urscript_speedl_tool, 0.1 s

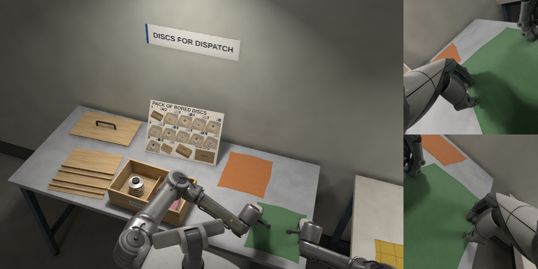R 486 1519 952, -1 100 0, 27 0 96, 34, tips 14 26 134, 25 76 135, 7 76 135, -11 75 132. L 289 1523 1023, 0 100 0, -39 0 -92, 33, tips 14 -26 134, 25 -75 135, 6 -75 135, -11 -76 132. Base. Camera 1539, 1 68 73, 100 -2 0

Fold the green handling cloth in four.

speedl(in_tool([0.001, 0.000, 0.005, 0.00, 0.00, 0.00]), a=5) # right
rq_move(172) # right
set_thumb([0.000, 0.000, 0.000]) # right
set_index([0.000, 0.000, 0.000]) # right
set_middle([0.000, 0.000, 0.000]) # right
set_ring([0.000, 0.000, 0.000]) # right
speedl(in_tool([0.000, 0.000, 0.000, 0.00, 0.00, 0.00]), a=5) # left
rq_move(173) # left
set_thumb([0.000, 0.000, 0.000]) # left
set_index([0.000, 0.000, 0.000]) # left
set_middle([0.000, 0.000, 0.000]) # left
set_ring([0.000, 0.000, 0.000]) # left
set_base([0.000, 0.000, 0.00])
